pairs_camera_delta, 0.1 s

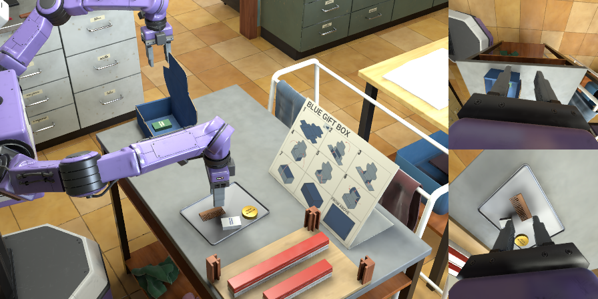R -19 125 1538, 1 77 63, -19 -62 76, 40. L -217 -299 1911, 1 79 62, 91 -27 32, 49. Base. Camera 1140, -1 -77 -63

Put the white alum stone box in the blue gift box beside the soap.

R: position x=+28 y=+34 z=-28 rotation rx=-0.3 ry=+1.6 rz=+0.7 | L: position x=+0 y=+0 z=+0 | base forward=+0 left=+0 turn_left=+0.0
